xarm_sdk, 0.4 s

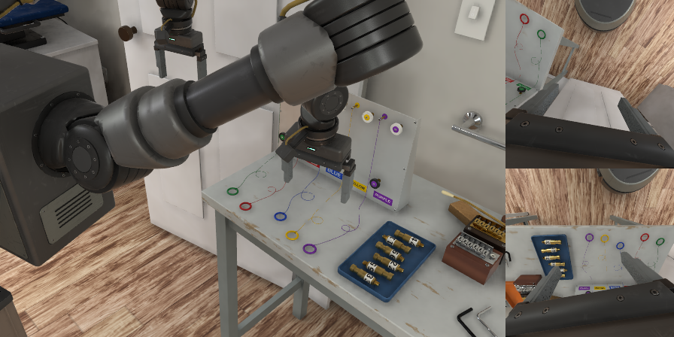R 376 -457 178, 12 -1 -99, 4 100 0, 110. L 556 -10 226, 0 0 -100, 0 100 0, 110. Camera -332 -714 739, 71 40 -58, 50 -87 1
right.set_servo_cartesian([375.6, -456.8, 177.8, -179.7, 6.9, 177.6])
right.set_gripper_position(850)
left.set_servo_cartesian([555.5, -10.5, 226.1, -179.9, 0.1, -180.0])
left.set_gripper_position(850)

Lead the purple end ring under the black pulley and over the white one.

right.set_servo_cartesian([406.1, -459.7, 127.3, -180.1, 20.4, 172.5])
left.set_servo_cartesian([555.5, -10.6, 226.1, -180.0, 0.0, -180.0])
